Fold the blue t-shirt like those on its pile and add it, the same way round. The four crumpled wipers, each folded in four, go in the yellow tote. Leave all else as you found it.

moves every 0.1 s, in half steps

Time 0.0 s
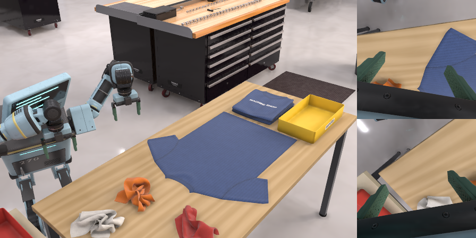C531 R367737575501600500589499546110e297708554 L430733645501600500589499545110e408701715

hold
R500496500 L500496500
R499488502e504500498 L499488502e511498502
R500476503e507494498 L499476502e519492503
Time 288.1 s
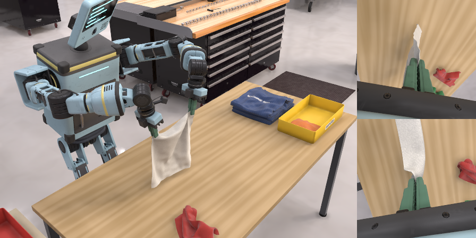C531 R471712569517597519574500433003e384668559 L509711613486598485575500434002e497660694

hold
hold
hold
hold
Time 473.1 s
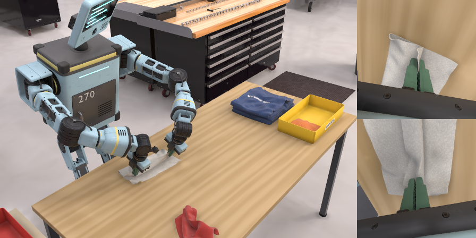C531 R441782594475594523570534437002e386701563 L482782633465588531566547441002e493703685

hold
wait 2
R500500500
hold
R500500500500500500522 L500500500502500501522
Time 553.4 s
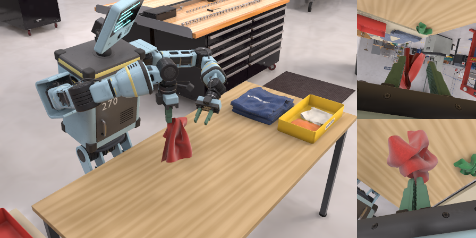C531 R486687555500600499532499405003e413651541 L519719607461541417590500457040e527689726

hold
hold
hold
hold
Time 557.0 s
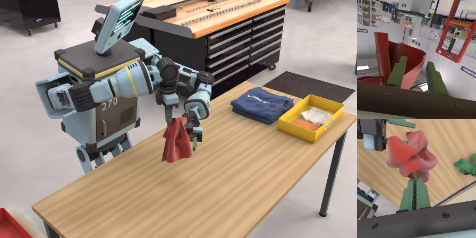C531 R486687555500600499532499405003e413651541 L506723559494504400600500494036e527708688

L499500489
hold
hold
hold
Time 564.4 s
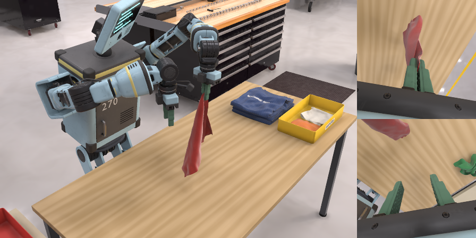C531 R486687555500600499532499405050e413651541 L524685598493599493575501434002e510630676

R491514498508500485500
R486522495510498477500
R483526498512496471500
R482530500513496467500
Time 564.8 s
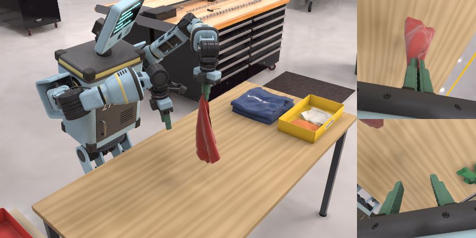C531 R484691555516599506533500406050e402656533 L524685598493599493575501434002e510630676

R485534502515498465500
R485536505513498467500
R488536508513496467500
R491538511515496468500
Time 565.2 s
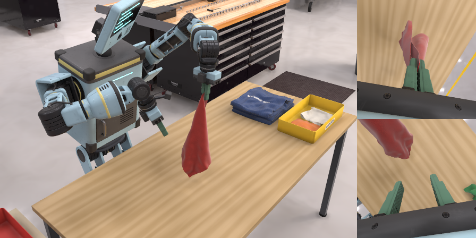C531 R480698556540590515535500406050e387666524 L524685598493599493575501434002e510630676

R492540515515496468500
R493542517516496466500
R491546519516494466500e437552487
R491548519516494466500
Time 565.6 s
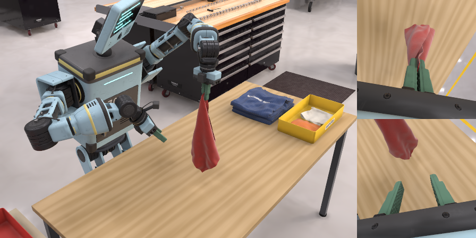C531 R479707559560576526539501408050e374677520 L524685598493599493575501434002e510630676

R491550519515494468500
R491550519516494469500
R491548519518494468500
R494546519516496466500
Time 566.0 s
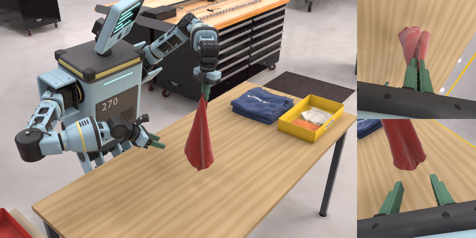C531 R477718563575556536543501410050e362689520 L524685598493599493575501434002e510630676

R495542517516496466500
R498540517518494468500
R500538516518494471500
R500536516517496472500
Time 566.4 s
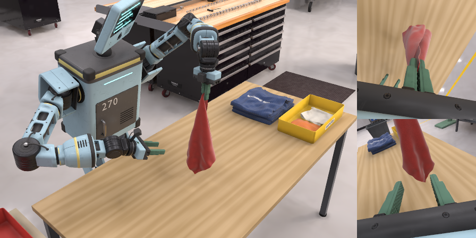C531 R477727567583532545547501412050e356702523 L524685598493599493575501434002e510630676

R501530514515498474500
R501528514513498474500e483602546
R502528515514496472500e487608558
R504526514514496472500e490606566
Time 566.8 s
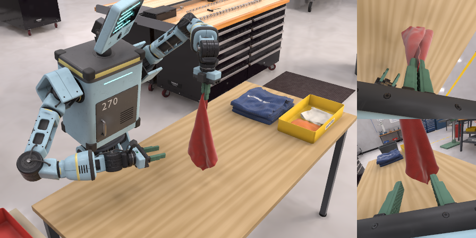C531 R477733570587511549549501413050e353723532 L524685598493599493575500434002e510629676

R504524511513498477500
R502516507509498484500
R500510506505500491500
R500502503501500496500
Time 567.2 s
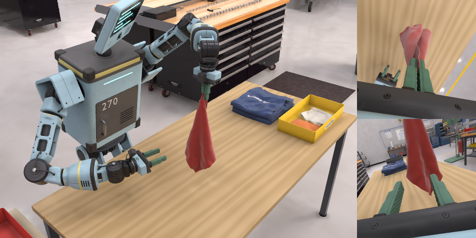C531 R477738571586497550550501414050e352737543 L524685598493599493575501434002e510629676

hold
hold
hold
hold
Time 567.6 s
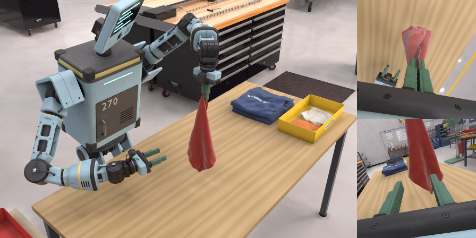C531 R477737571586496550550500414050e352737543 L524685598493599493575501434002e510629676

R500500500
hold
hold
hold
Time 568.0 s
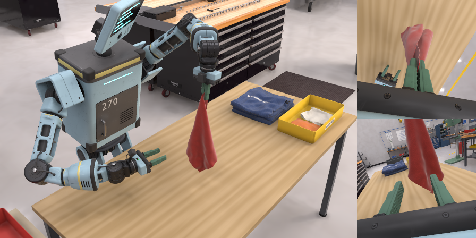C531 R477738571586496550550500414050e352737543 L524685598493599493575501434002e510629676

hold
hold
hold
hold
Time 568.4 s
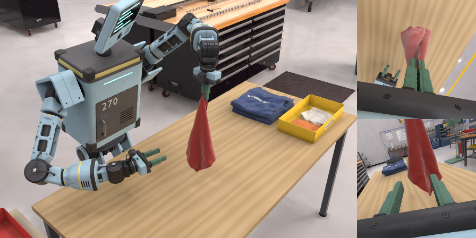C531 R477738571586496550550500414050e352737543 L524685598493599493575501434002e510629676

hold
hold
hold
hold
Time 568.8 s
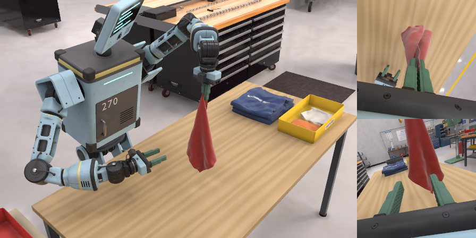C531 R477738571586496550550500414050e352737543 L524685598493599493575501434002e510629676

hold
hold
hold
hold
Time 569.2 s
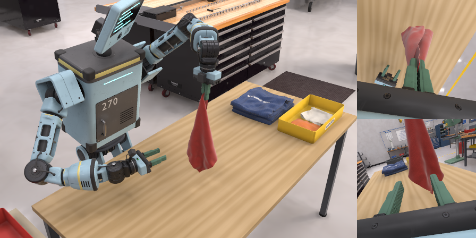C531 R477738571586496550550500414050e352737543 L524685598493599493575501434002e510629676

hold
hold
hold
hold
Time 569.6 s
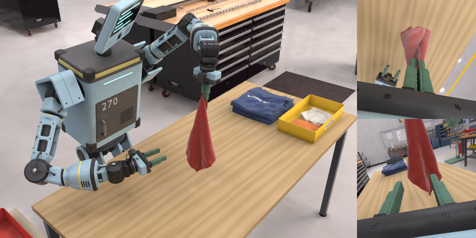C531 R477738571586496550550500414050e352737543 L524685598493599493575501434002e510629676

hold
hold
hold
hold
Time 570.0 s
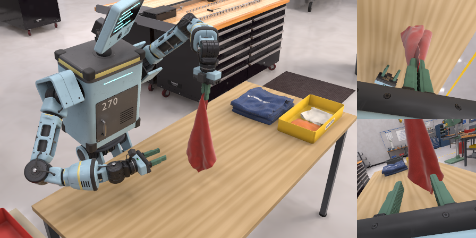C531 R477738571586496550550500414050e352737543 L524685598493599493575501434002e510629676

hold
hold
hold
hold
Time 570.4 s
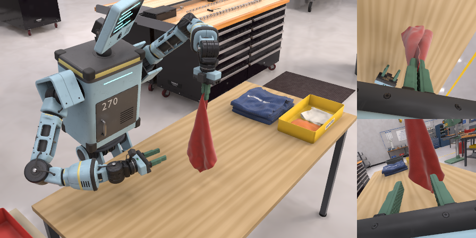C531 R477738571586496550550500414050e352737543 L524685598493599493575501434002e510629676

hold
hold
hold
hold
